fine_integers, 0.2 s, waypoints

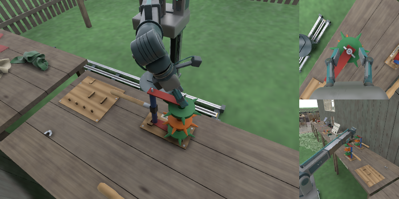R 760 523 1028, -26 36 -90, 80 60 1, 55. Base. Camera 1124 645 1465, -53 -38 -76, -51 86 -7
75990,52265,102792,-12125,-24400,-2923,5545,0,0,0

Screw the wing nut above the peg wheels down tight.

75884,52512,102728,-8632,-28449,-821,5546,3,1,-1
